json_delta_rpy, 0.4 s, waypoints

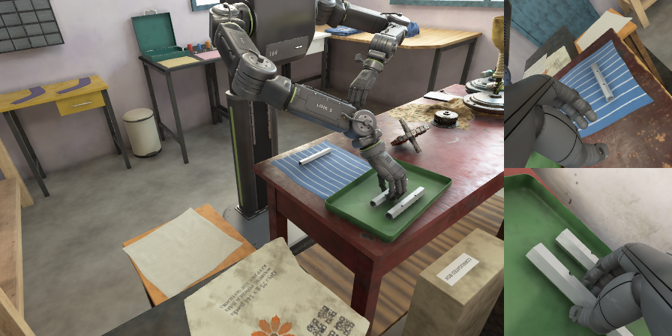R 637 -96 780, -1 5 -100, 99 14 0, 17, tips 14 26 104, 18 56 105, 3 55 105, -10 54 102, -23 52 92. L 360 100 896, 0 0 -100, -9 100 0, 26, tips 12 -20 105, 18 -58 105, 3 -59 105, -10 -59 102, -23 -61 92. Base. Camera 1007 -778 1305, -71 48 -52, 59 80 -7

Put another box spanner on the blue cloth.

{"right": {"position": {"x": -0.5, "y": -0.4, "z": 40.7}, "grip": 0.02, "thumb": {"thumb_x": -1.0, "thumb_y": 8.0, "thumb_z": -2.0}, "index": {"index_x": -0.1, "index_y": -4.9, "index_z": -1.0}, "middle": {"middle_x": 0.2, "middle_y": -2.1, "middle_z": -0.5}, "ring": {"ring_x": 0.0, "ring_y": -2.0, "ring_z": -1.1}, "little": {"little_x": 0.1, "little_y": -0.3, "little_z": 0.0}}, "left": {"position": {"x": -0.1, "y": 0.0, "z": 0.0}, "thumb": {"thumb_x": -0.3, "thumb_y": 0.1, "thumb_z": -0.5}, "index": {"index_x": 0.0, "index_y": -0.2, "index_z": 0.0}, "middle": {"middle_x": 0.0, "middle_y": -0.8, "middle_z": 0.2}, "ring": {"ring_x": 0.0, "ring_y": -0.5, "ring_z": 0.0}, "little": {"little_x": 0.1, "little_y": 0.2, "little_z": 0.0}}, "base": {"forward": 0.0, "left": -0.1, "turn_left": 0.0}}
